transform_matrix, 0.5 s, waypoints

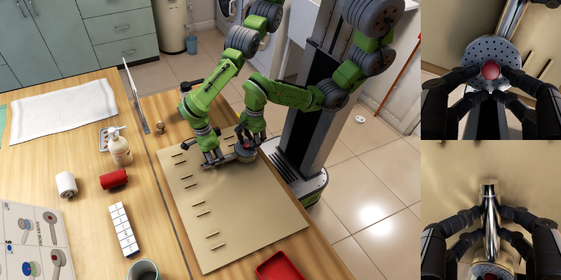R 535 142 31, -18 21 -96, -8 -98 -20, 21, tips 18 -19 146, 18 18 145, -18 18 146, -18 -17 146. L 392 146 63, 1 0 -100, 30 -95 1, 27, tips 18 21 147, 18 -22 147, -18 -9 143, -18 9 143. Camera 808 674 825, -29 -60 -75, -89 45 -2
right matrix: 0.981 -0.077 -0.177 0.535 -0.039 -0.978 0.207 0.142 -0.189 -0.196 -0.962 0.031; gripper: 0.021; thumb: 0.018 -0.019 0.146; index: 0.018 0.018 0.145; middle: -0.018 0.018 0.146; ring: -0.018 -0.017 0.146
left matrix: 0.953 0.303 0.005 0.392 0.303 -0.953 -0.004 0.146 0.004 0.006 -1.000 0.063; gripper: 0.027; thumb: 0.018 0.021 0.147; index: 0.018 -0.022 0.147; middle: -0.018 -0.009 0.143; ring: -0.018 0.009 0.143

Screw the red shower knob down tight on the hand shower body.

right matrix: 0.982 -0.073 -0.175 0.534 -0.036 -0.978 0.206 0.142 -0.187 -0.196 -0.963 0.030; gripper: 0.006; thumb: 0.019 0.004 0.135; index: 0.017 -0.015 0.127; middle: -0.017 -0.014 0.129; ring: -0.017 0.014 0.130
left matrix: 0.953 0.304 0.006 0.392 0.304 -0.953 -0.004 0.147 0.004 0.006 -1.000 0.063; gripper: 0.033; thumb: 0.018 0.025 0.147; index: 0.018 -0.025 0.147; middle: -0.018 -0.023 0.146; ring: -0.018 0.023 0.146
